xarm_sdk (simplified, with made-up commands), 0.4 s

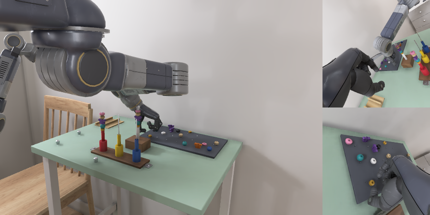R 579 -58 28, 2 -1 -100, 72 -69 3, 14, tips 17 26 106, 17 68 108, 6 44 74, -10 40 66, -21 39 60. L 399 185 242, 25 -36 -90, -51 74 -44, 14, tips 15 -27 125, 15 -68 126, 6 -44 74, -10 -40 66, -22 -39 60. Base. Camera -215 -558 391, 84 47 -26, 49 -87 2
right.set_servo_cartesian([578.6, -58.0, 28.0, 178.6, -0.2, 46.3])
right.set_gripper_position(127)
right.move_thumb(17.0, 26.3, 106.4)
right.move_index(17.2, 67.6, 107.7)
right.move_middle(6.0, 43.7, 74.0)
right.move_ring(-9.7, 40.3, 65.9)
right.move_little(-20.9, 39.0, 59.6)
left.set_servo_cartesian([399.3, 184.6, 242.1, -154.0, 0.2, -145.2])
left.set_gripper_position(124)
left.move_thumb(15.2, -26.6, 124.7)
left.move_index(15.1, -67.7, 125.5)
left.move_middle(6.2, -43.6, 73.7)
left.move_ring(-9.8, -40.1, 66.2)
left.move_little(-21.6, -39.0, 59.7)
base.move(0.0, 0.0, 0.0)

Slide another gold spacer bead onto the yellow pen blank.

right.set_servo_cartesian([581.2, -61.0, 15.4, 178.6, -0.2, 46.4])
right.set_gripper_position(118)
right.move_thumb(17.0, 27.3, 106.4)
right.move_index(17.2, 66.6, 107.7)
right.move_middle(5.8, 43.9, 73.4)
right.move_ring(-9.8, 40.3, 65.3)
right.move_little(-21.5, 39.1, 59.0)
left.set_servo_cartesian([399.4, 184.5, 242.0, -154.1, 0.2, -145.2])
left.set_gripper_position(123)
left.move_thumb(15.4, -26.6, 124.7)
left.move_index(14.9, -67.3, 125.4)
left.move_middle(6.1, -43.0, 73.8)
left.move_ring(-9.8, -39.9, 65.9)
left.move_little(-21.5, -39.0, 59.8)
